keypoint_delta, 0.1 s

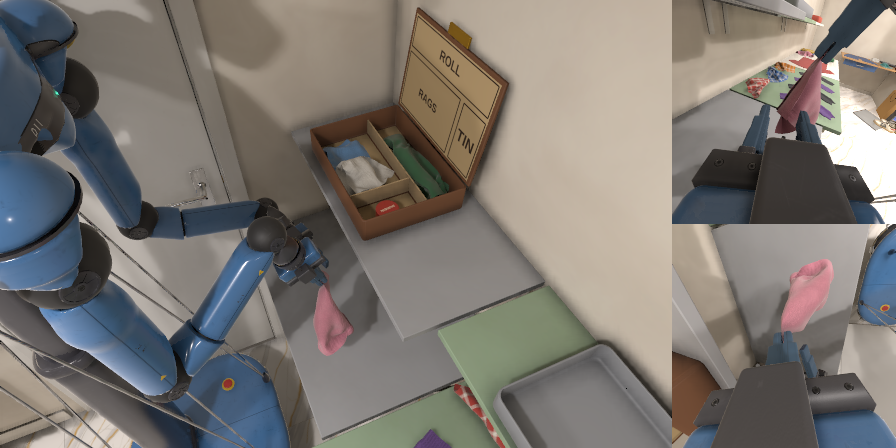R -85 872 595, 37 91 18, -82 41 -40, 2. L -100 950 681, 64 15 -75, -76 0 -65, 40. Base. Camera 1196, -4 75 65, 100 5 0

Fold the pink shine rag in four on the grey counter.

R500500500496502498503499502 L504501494503499504496499498 B500500500
